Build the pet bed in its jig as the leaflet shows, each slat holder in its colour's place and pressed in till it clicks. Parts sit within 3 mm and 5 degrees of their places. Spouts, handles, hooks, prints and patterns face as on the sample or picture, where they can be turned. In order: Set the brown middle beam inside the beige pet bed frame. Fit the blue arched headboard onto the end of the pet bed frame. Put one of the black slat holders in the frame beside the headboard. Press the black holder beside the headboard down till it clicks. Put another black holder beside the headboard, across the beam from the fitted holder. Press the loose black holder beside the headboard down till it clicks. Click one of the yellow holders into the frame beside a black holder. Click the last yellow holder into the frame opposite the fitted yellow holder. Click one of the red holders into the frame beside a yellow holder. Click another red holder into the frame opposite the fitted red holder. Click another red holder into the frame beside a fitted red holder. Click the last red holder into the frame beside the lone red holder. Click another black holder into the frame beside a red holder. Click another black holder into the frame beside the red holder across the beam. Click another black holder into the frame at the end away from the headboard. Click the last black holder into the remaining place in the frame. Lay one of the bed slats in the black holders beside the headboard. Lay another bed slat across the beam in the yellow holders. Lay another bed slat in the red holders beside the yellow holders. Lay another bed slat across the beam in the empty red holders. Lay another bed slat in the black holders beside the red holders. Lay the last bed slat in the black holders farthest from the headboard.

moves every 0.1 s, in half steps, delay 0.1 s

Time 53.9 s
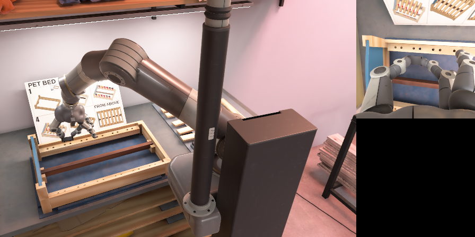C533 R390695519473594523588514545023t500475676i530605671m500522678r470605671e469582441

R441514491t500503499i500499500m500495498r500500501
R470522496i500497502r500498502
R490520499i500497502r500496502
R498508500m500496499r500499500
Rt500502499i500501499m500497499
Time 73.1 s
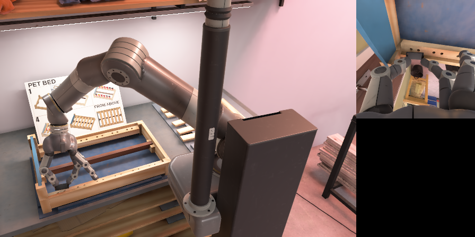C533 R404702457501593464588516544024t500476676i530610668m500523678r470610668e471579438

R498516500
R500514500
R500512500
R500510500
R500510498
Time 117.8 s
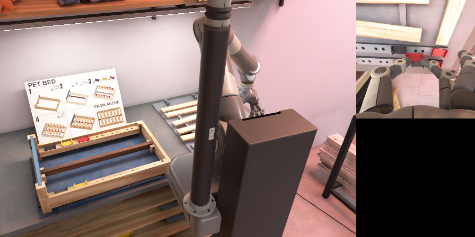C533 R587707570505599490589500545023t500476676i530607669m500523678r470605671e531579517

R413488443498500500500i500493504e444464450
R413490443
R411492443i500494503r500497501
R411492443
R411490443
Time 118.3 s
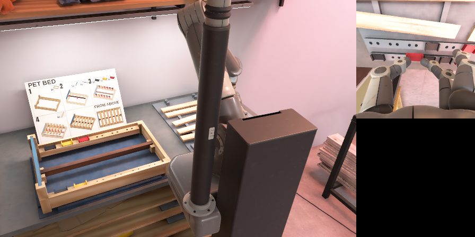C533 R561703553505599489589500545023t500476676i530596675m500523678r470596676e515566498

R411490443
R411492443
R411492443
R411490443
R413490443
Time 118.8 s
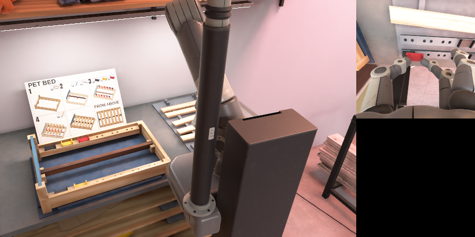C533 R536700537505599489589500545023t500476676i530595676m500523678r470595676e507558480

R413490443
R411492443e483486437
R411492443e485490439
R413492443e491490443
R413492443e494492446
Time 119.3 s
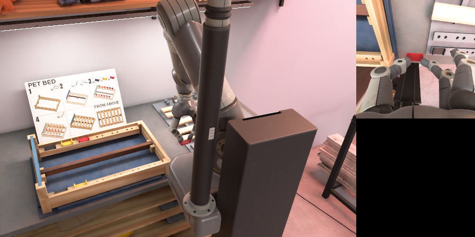C533 R511698521505599489589500545023t500476676i530595676m500523678r470595676e504554462

R413494443
R411494443
R411496443
R411496443498500502500
R411496443
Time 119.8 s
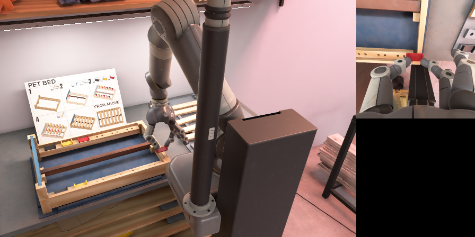C533 R487696505505599489589500545023t500476676i530595676m500523678r470595676e501554448

R411496443
R413496443
R411496443
R411498443e477516460
R411496443e475518460
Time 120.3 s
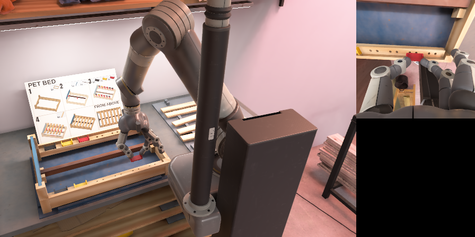C533 R462695489505599489589501545023t500476676i530595676m500523678r470595676e496557437

R413496443e475520464
R415498445
R426504452
R439510463
R462520477
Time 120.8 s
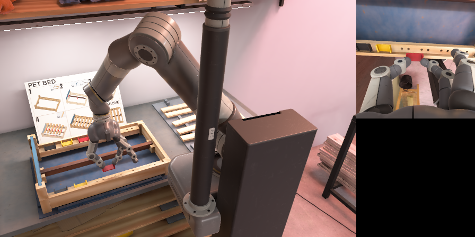C533 R441695475505599489589500545023t500476676i530595676m500523678r470595676e490561429

R483524489
R496516498
hold
hold
hold
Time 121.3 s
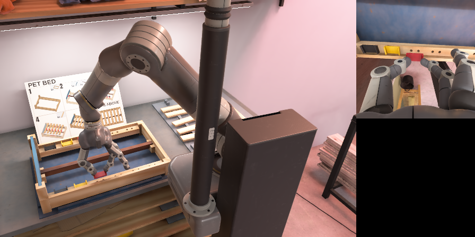C533 R435699471505599488589501545023t500476676i530595676m500523678r470595676e486565428

R498510502t500507498i500501500m500489497r500501500
R498520504502500502500t500511496i500502499m500482494r500502499
R498524502t500513496i500501500m500480493r500501500
R500520500t500511496i500499500m500483494r500499500
R500514500t500507498i500498501m500489497r500498501
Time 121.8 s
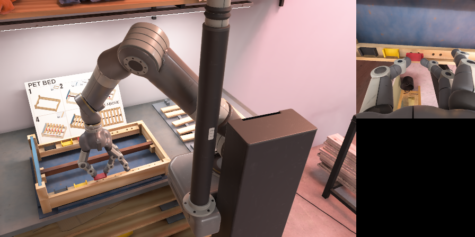C533 R435703472504599489589501545023t500476676i530596676m500522678r470597675e483567428

R500512502t500506498m500492497r500498501
R500514502
R502520500m500491497
R502524500t500508497m500488496
R502526498t500509497m500487496
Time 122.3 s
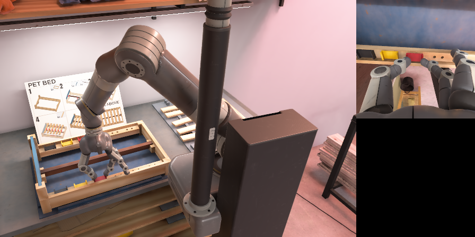C533 R435706472503599489589502545023t500476676i530594676m500522677r470594676e482569429

Rt500511496m500485495
R502522498t500513496m500483495
Rt500513496m500480494
Rm500480493
Ri500501500
R502506500t500509497i500508496m500486495r500506497
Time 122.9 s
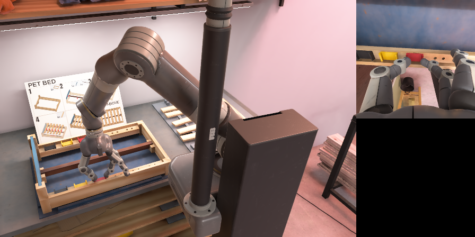C533 R435707472503599489590502545023t500476675i530594676m500523677r470595676e481569429

R502494500t500501500i500517491m500496499r500521488
R502478500t500495501i500522486m500504501r500518490
R502464502t500495501i500520486m500505501r500518488
R515464507i500515489r500513489
R530474518r500510492
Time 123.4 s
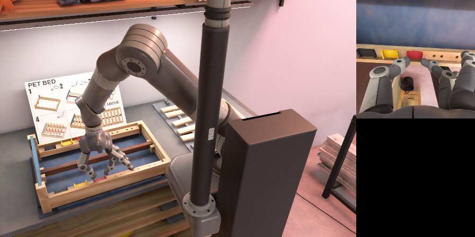C533 R435702472503599490589502545030t500472676i530619662m500526678r470617663e485565429

R553484534t500499500m500501500
R572492546502500500500
R585498553504500502500e528476522
R589500555
R591502555504500500500
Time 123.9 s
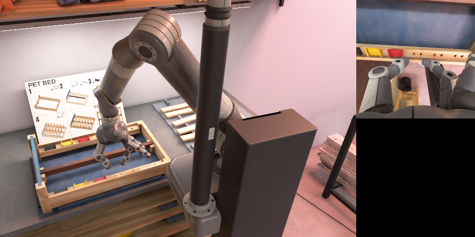C533 R453699484502600491589502545033t500471676i530624657m500527678r470625657e493559436

R593502557504500500500
R593502557504500502500
R591502557504500502500
R591502557504500500500
R591504555504500500500
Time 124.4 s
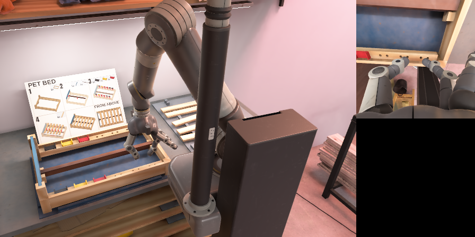C533 R476700498501600494589502545033t500471676i530624657m500527678r470625657e500554445

R591504555504500500500
R591502557504500500500
R591502557504500500500
R591502557504500500500e516500543
R591502555504502500500e514504545
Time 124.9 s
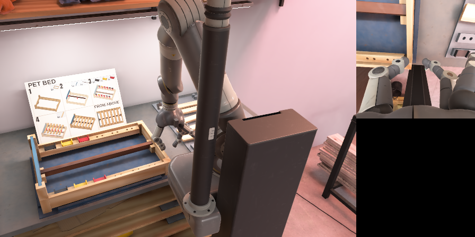C533 R504700516499600497589502545033t500471676i530624657m500527678r470625657e508552460

R591502557504502500500e518504549
R591502557504500502500e520506553
R591502557504500502500e522508554
R591502557504500500500
R591502557504500500500
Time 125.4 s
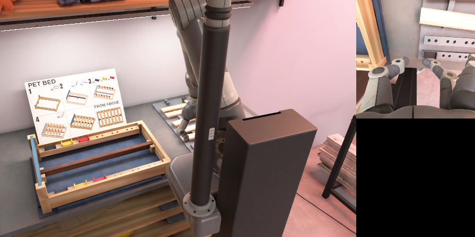C533 R529701531498600500589502545033t500471676i530624657m500527678r470625657e514554475

R591502557504500500500
R591502555504500500500
R591502555506502502500
R591502557
R591502557504500502500
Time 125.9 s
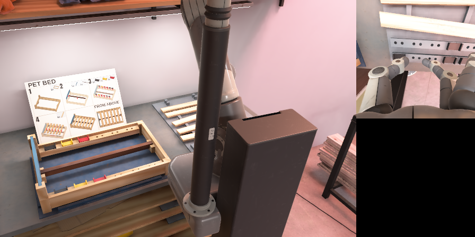C533 R555702547496600504590501545033t500471676i530624657m500527678r470625657e523559492

R589502557
R591502555504500500500
R591502555506502502500
R591502557506502502500e544532549
R593502557
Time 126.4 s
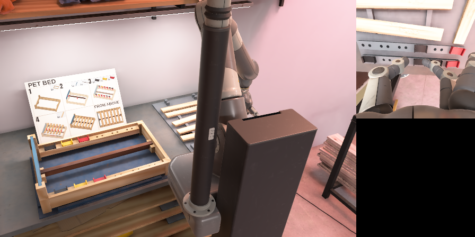C533 R577702562495600506589502545033t500471676i530625657m500527678r470625657e533565504

R591502555504500500500
R589504553506500502500
R578508548
R561514539504500500500
R538520525504500500500
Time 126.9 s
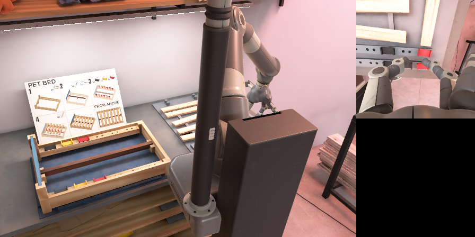C533 R603704578494599509589502545033t500471676i530625657m500527678r470625657e550578518

R517524511
R506516503
hold
hold
hold
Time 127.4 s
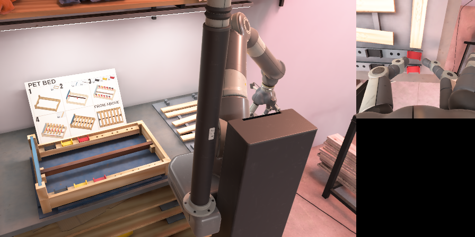C533 R607708581494599510589501545033t500471676i530625657m500527678r470625657e552581520

R498524500500510500500
R498546500500520500500
R498542500500514500500
R498524500
R500510498
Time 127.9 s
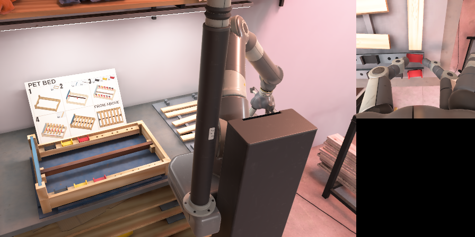C533 R607716581495599511593501536033t500471676i530625657m500527678r470625657e552585523

hold
R500504500t500499500
R500504500500500498500t500504500m500496500
Rm500495500
Rt500504500m500495500
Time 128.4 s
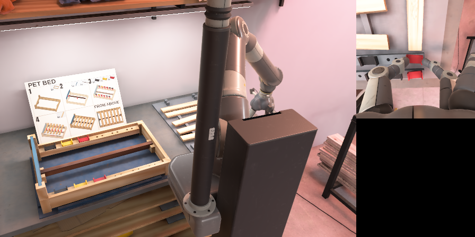C533 R607716581495599511593501536029t500473676i530625657m500525678r470625657e552585523

Rt500505500m500500499
hold
Rt500505500
Rt500501500m500498500
Rt500504499i500497503m500494499r500498502
Rt500506498i500493506m500490498r500493506
R502502500t500507498i500493506r500492507
R500496500i500492506m500492498r500492507
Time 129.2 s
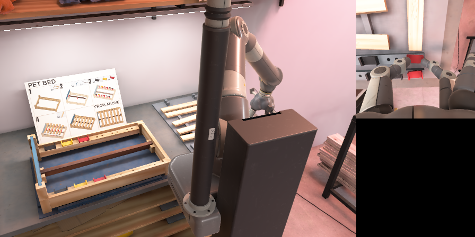C533 R607716581495599511593501536023t500476676i530620661m500523677r470621661e552585523

R500486500i500492506r500492506
R496474498i500492506r500492506
R486468495i500492505r500493505
R469468494t500503499i500493505m500495499
R441474489t500501499i500497502m500498499r500501499e454472480
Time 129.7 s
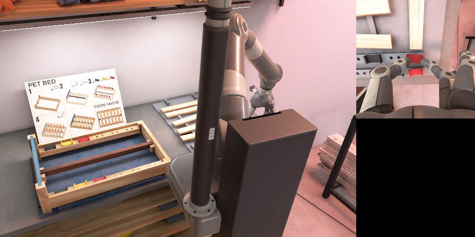C533 R606711580495599511593500536023t500476676i530610669m500523678r470610669e550582521

R414480483i500500499r500505497
R400486480498498500500t500502499i500505496m500497499
R398488478i500503498m500498499r500504497
R398490478500498500500
R396490478500498502500r500504497
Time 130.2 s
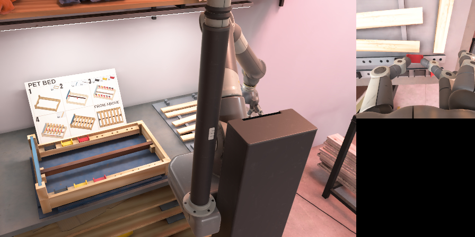C533 R583706575495599511593500537024t500476675i530610668m500523677r470612667e535573513

R394490479
R396490480498498500500m500497499r500503498
R396490480i500499500m500496499
R396490478500498500500t500503499i500498501m500495499r500499501e446486456
R398492478i500497501m500497499r500498501e448488456
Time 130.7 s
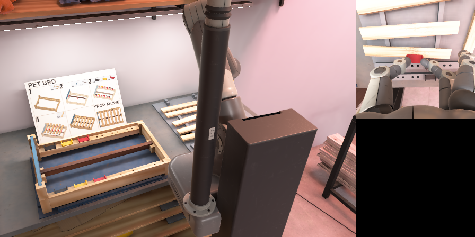C533 R551702569495599511592500538024t500476675i530608669m500523677r470615665e518565498

R396492478498498502500i500497501m500496499e454490458
R396490480498498502500t500502500i500499500m500497499
R396490478500498500500i500501500r500504497
R396490478500498500500i500503499r500507495
R396490478t500503499m500496499r500506495
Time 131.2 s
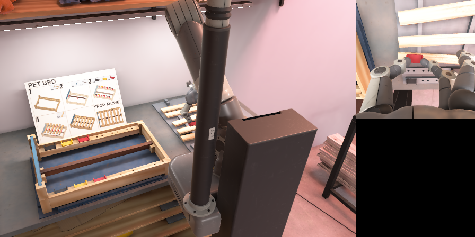C533 R522700563495599511592500540023t500476676i530607670m500523677r470609669e505562485

R396492480498498502500i500499501m500495499r500504497
R396492478500496502500t500504498i500496502m500494498r500501499
R396492478t500503499i500495503m500495499r500501499
R396490478m500496499
R396492480498498500500t500502499i500501500m500497499r500505497e457516463
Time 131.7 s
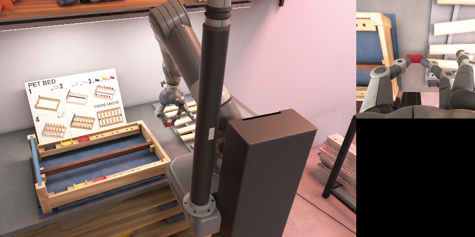C533 R495698557494599511591501541023t500476675i530605671m500523678r470609670e497563476

R396494480i500502499e455518466
R396494478500498502500t500503499i500501499m500495498e461518467
R396494478500498502500i500501499m500496499
R396494478t500502500m500497499r500499500
R396496480500498500500m500496499
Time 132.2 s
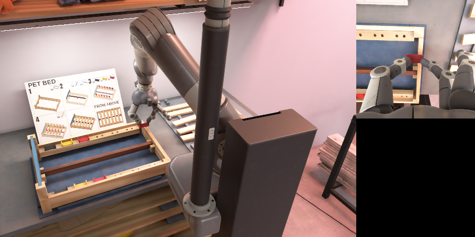C533 R463695550494599510590501543023t500476675i530605671m500523678r470613666e483569464

R396496480i500502499m500497499r500498501
R396496478500498502500m500498499r500496502
R396496478i500502499m500497499r500497502
R400498480500498502500
R410504481r500499501
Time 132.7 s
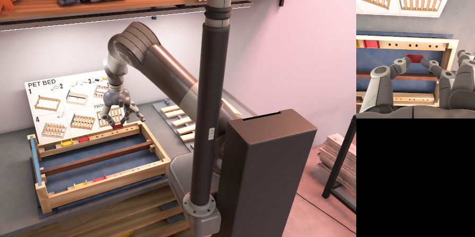C533 R434694544494599510590501544023t500476676i530608670m500523678r470609669e473578459

R429510486500498502500t500503499i500499500r500498501
R455516492i500498501m500496499r500498501
R480522496i500497502r500497502
R494516498i500497502r500497502
Rt500502499i500499500m500498499r500499500
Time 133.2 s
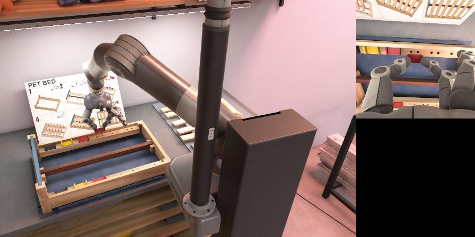C533 R420699541493599510589501545023t500476676i530606671m500523678r470606671e469584458

Ri500503498r500503498
hold
R500502502t500503499i500504498m500496499r500504498
R497510508t500504499i500498501m500493498r500498501
R493518515500500498500i500494504r500493504
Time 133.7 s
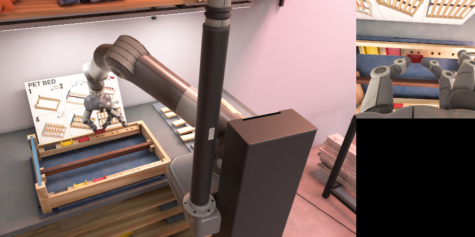C533 R420699542493599510589502545023t500476675i530609669m500523677r470609669e468585459

R495522512i500492504m500492498r500492505
R498520506i500493504r500492504
R500514502t500505498i500495503r500494503
R500512500i500494502r500495502
R500516500i500497501
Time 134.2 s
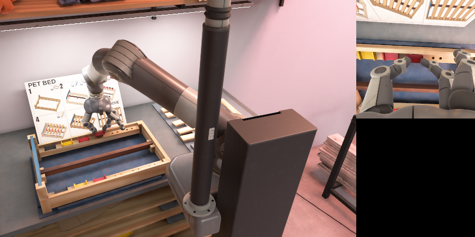C533 R419704544494599510589501545023t500476676i530600674m500522678r470598675e467588461

R502520500i500497501r500498501
R502524500t500506498m500491497
R500528500t500508498m500489496
R500524500t500510497m500487495
Rt500510497m500484495r500499500
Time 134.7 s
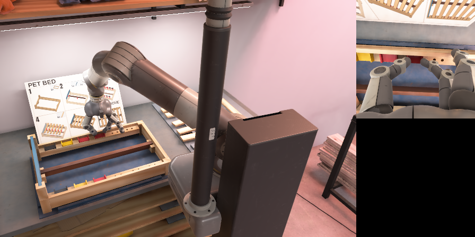C533 R419707544493599510589502545023t500476675i530595676m500523677r470595676e466590462

Rt500512497m500482494
Rt500512496m500481493
Rr500501500
R502506502t500508498i500507496m500486496r500508496
R502494502t500500499i500520489m500496499r500520489
R502478502t500495501i500522487m500503501r500522487
R504462502t500494501i500516489m500505501r500520487
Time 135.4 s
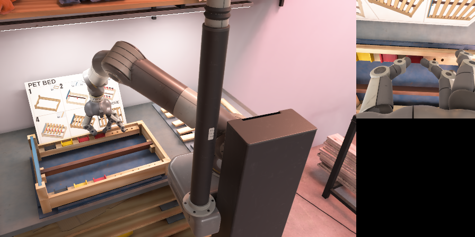C533 R419707544494599510589501545023t500476675i530609669m500522677r470608669e466590462

R516462501t500495501i500512490r500513490e509480491
R534474503498500498500e514478495
R563484507t500499500m500501500e522470504
R587492511496500498500r500501499e529462510
R601498512496500498500
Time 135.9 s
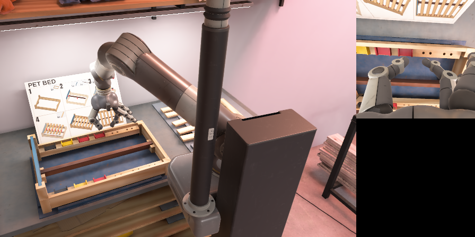C533 R432699545494599509589501545033t500471676i530624657m500527678r470625657e472581461

R607502513496500498500
R607504513496500498500
R608502515496500496500
R607502513
R609502513496500496500
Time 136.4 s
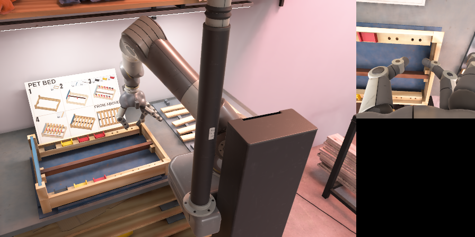C533 R459699549496600506589501545033t500471676i530624657m500527678r470625657e480573467

R609502513
R608502515496502498500
R607502513496500496500e531490530
R607502513496500496500e528492528
R607502513
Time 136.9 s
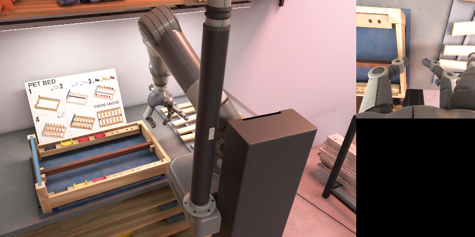C533 R492700553498600502589501545033t500471676i530624657m500527678r470625657e493567477

R609502513498500498500
R609502513496500496500
R607502513
R607504513496500496500
R607502513
